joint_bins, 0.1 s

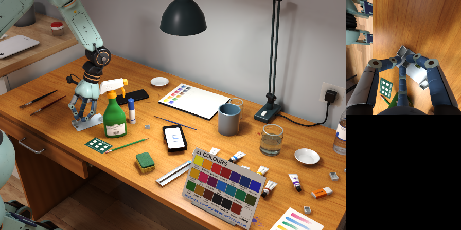R joints 15 43 107 7 46 2, 340 -84 784, -38 16 -91, 84 -35 -41, 16, tips 0 -13 145, 16 7 146, -16 7 146. Torso joints 271. Base. Camera -486 -1078 1615, 68 47 -56, 56 -83 -1

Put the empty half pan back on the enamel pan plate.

128 130 127 128 128 127 2 128 128 128 128 128 128 128 128 128 128 128 128 128
